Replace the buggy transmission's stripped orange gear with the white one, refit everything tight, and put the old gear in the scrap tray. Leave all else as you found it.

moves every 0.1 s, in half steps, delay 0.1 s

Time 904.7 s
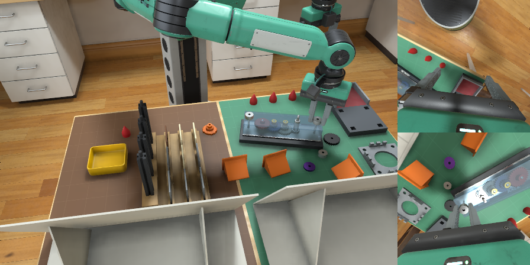C544 R576655416500600499418501557023e485580430 L586637481500600500590500543110e650594548

R496498502500610500500
R496498502500570498500
R498498502500528498500
hold
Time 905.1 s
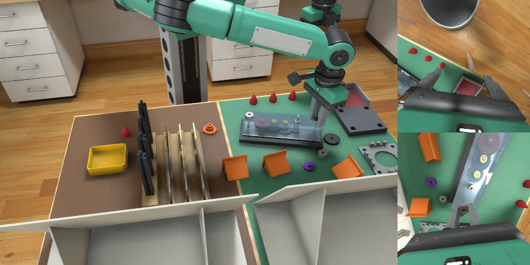C544 R576655416500600500466501594023e485578431 L586637481500600500590500543110e650594548

R498498502500500500500
hold
R498498502500498500525
R498498502500494500500
R498498502500482500500
R498498502500448500500
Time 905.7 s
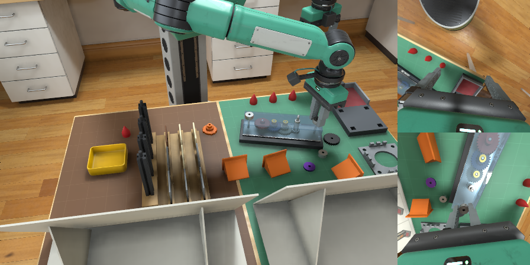C544 R576655416500600500466501594023e485578431 L586637481500600500590500543110e650594548

R498498502500414500500
R498498502500396500500
R496498500500392500500
R496498500500392500500
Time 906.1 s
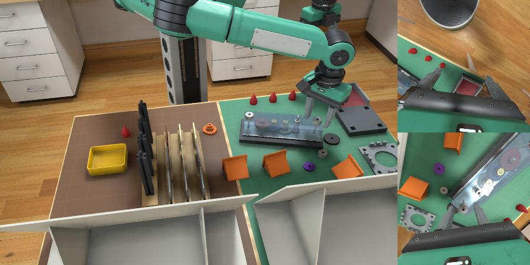C544 R576655416500600500423500564048e485580430 L586637481500600500590500543110e650594548

R496498500500392500500
R498498502500392500500
R498498502500392500500
R498498502500392500500
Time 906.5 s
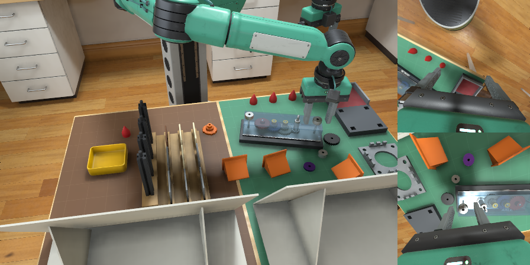C544 R576655416500600500400500492048e484583429 L586637481500600500590500543110e650594548

R498498500500394500500e504506502
R498498500500392500500
R498498502500392500500
R498498502500392500500
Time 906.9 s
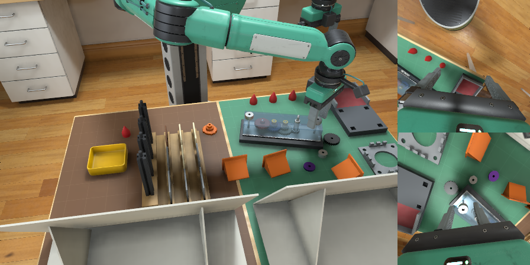C544 R576655416500600500435500424048e484585429 L586637481500600500590500543110e650594548

R496498502500392500500
R496498500500392500500
R498498500500394500500
R498498500500392500500
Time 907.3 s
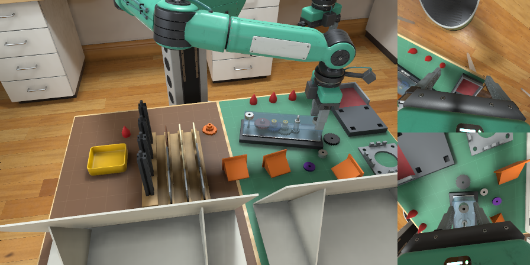C544 R575655416500600500507500400048e484587428 L586637481500600500590500543110e650594548

R498498502500392500500
R496498502500392500500
R496498502500392500500
R498498500500392500500
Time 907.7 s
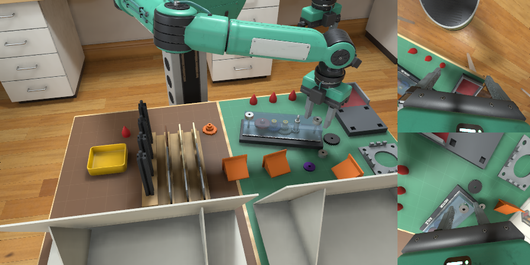C544 R576655416500600499575499433048e483589428 L586637481500600500590500543110e650594548

R498498500500392500500
R498498502500392500500
R496498502500400500460
R498498500500440500460
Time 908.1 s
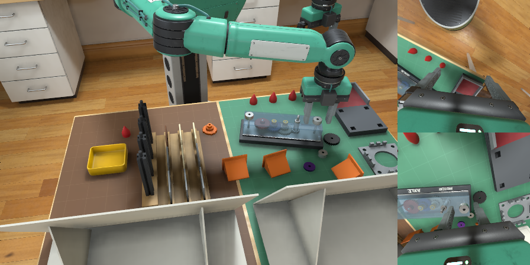C544 R576655416501600499600499505048e483591428 L586637481500600500590500543110e650594548

R498498500500492500463
R496498500500550502500
R496498500500590500500e510490504
R496498500500610500500
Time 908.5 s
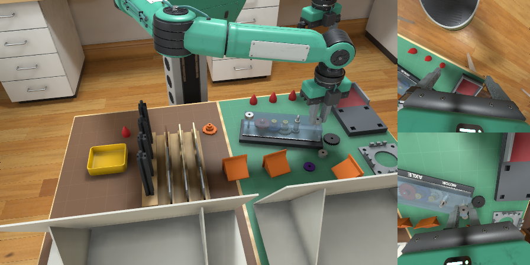C544 R576655416500600500599500517021e483591428 L586637481500600500590500543110e650594548

R496498500500614500500
R496498500500614500500
R496498500500614500500
R496498500500614500500
